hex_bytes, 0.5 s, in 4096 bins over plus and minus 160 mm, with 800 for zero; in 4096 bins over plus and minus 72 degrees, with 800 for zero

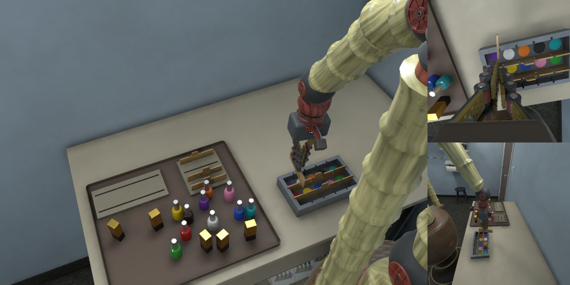R 208 878 675, -1 100 0, 98 1 20, 2. Base. Camera 1011, -3 76 65, 100 3 0

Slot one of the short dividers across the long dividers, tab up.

6F29FC8ED801807716FFF800800800
